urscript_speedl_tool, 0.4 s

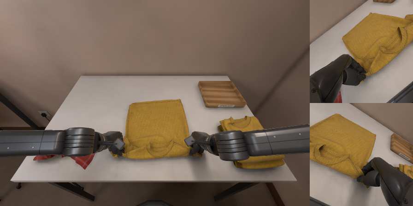R 151 532 232, -18 97 -17, 0 17 98, 0, tips 16 42 126, 22 53 126, 5 49 126, -13 47 122, -27 49 109. L -142 532 230, 14 97 -20, -17 -18 -97, 0, tips 16 -41 124, 22 -53 126, 4 -46 125, -12 -47 121, -28 -49 110. Base. Head 0 42. Camera 1348, 0 72 69, 100 0 0

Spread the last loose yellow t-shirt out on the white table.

speedl(in_tool([0.000, 0.004, 0.002, 0.00, 0.00, 0.00]), a=5) # right
rq_move(255) # right
set_thumb([0.000, 0.000, 0.000]) # right
set_index([0.000, 0.000, 0.000]) # right
set_middle([0.000, 0.000, 0.000]) # right
set_ring([0.000, 0.000, 0.000]) # right
set_little([0.000, 0.000, 0.000]) # right
speedl(in_tool([0.001, -0.004, 0.002, 0.00, 0.00, 0.00]), a=5) # left
rq_move(254) # left
set_thumb([0.000, 0.000, 0.000]) # left
set_index([0.000, 0.000, 0.000]) # left
set_middle([0.000, 0.000, 0.000]) # left
set_ring([0.000, 0.000, 0.000]) # left
set_little([0.000, 0.000, 0.000]) # left
set_base([0.000, 0.000, 0.000])
set_head([0.00, 0.00])
